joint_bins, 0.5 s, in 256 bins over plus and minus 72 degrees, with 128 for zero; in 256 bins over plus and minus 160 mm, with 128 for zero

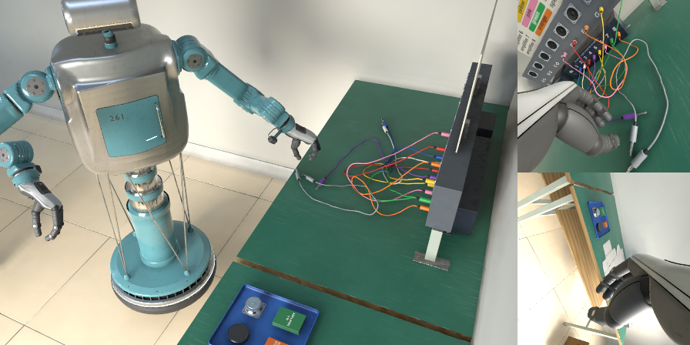R joints 33 66 -24 131 46 -68 -7, 485 -316 227, 38 -37 -85, 69 72 -1, 24, tips 15 27 124, 21 67 125, 4 66 125. L joints 0 40 15 121 5 -105 59, 364 519 117, -10 8 -99, -42 -91 -3, 24, tips 15 -27 124, 21 -66 125, 4 -66 125. Torso joints 292. Base. Camera 1551 -128 1114, -73 29 -62, 40 91 -4

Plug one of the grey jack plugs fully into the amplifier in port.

128 128 128 128 128 128 128 64 128 128 128 128 128 128 128 128 128 149 108 128 104 95 112 150 65 128 128 128 128 128 128 128 128 128 128 128 128 128
